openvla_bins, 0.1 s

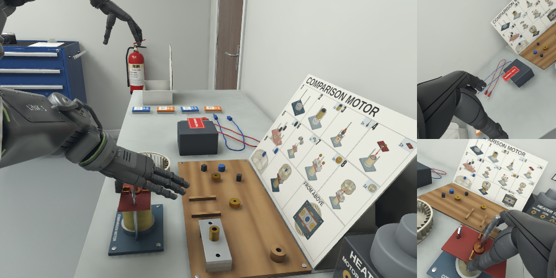R -133 95 562, -7 72 69, 99 -3 13, 81, tips 16 2 105, 18 63 106, 4 129 86, -15 121 82, -32 105 69. L -266 -300 908, -4 92 40, -99 3 -16, 81, tips 13 10 103, 18 -89 104, 3 -90 105, -11 -90 102, -24 -88 86. Base. Camera 1266, 4 -92 -40

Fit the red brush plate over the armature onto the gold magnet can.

128 129 129 128 128 128 211 128 128 128 128 128 128 128 128 128 128 128 128 128 128 128 128 128 128 128 128 128 255 128 128 128 128 128 128 128 128 128 128 128 128 128 128 128 128 128 128
